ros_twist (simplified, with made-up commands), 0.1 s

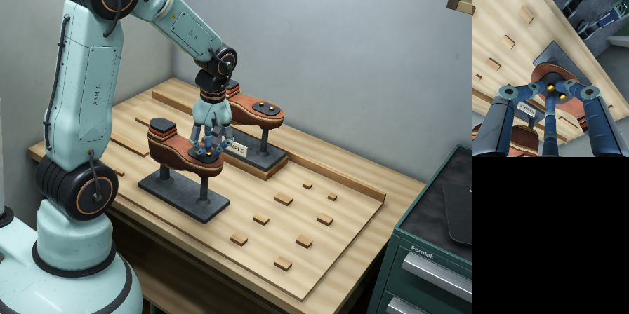R 343 -33 206, 4 4 -100, -26 97 3, 21, tips 0 -19 146, 16 9 146, -16 10 147. Base. Camera -554 -706 962, 69 45 -57, 59 -80 7

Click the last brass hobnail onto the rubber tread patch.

twist: {linear: {x: 0.000, y: 0.000, z: 0.000}, angular: {x: 0.00, y: 0.00, z: 0.00}}
gripper: {position: 0.021}
thumb: {thumb_x: 0.000, thumb_y: 0.000, thumb_z: 0.000}
index: {index_x: 0.000, index_y: 0.000, index_z: 0.000}
middle: {middle_x: 0.000, middle_y: 0.000, middle_z: 0.000}
cmd_vel: {linear: {x: 0.000, y: 0.000}, angular: {z: 0.00}}
